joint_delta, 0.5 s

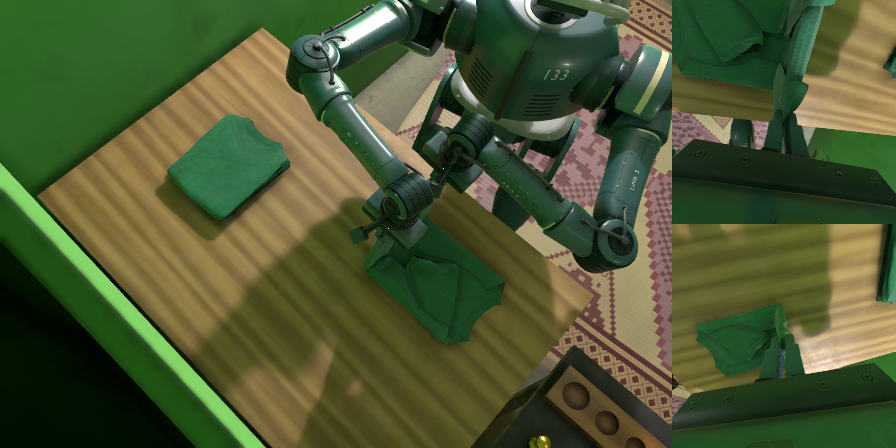R joints 103 22 -97 87 -79 97 80, 475 -89 214, -4 -13 -99, -26 -96 14, 6. L joints 84 10 -73 111 91 -99 84, 319 -49 213, -5 -13 -99, -27 -95 14, 6. Torso joints 363. Base. Camera 946 31 1304, -37 -18 -91, -48 88 3

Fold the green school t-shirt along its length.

R505569498558496503489501 L518434481456496517524501 B510536500
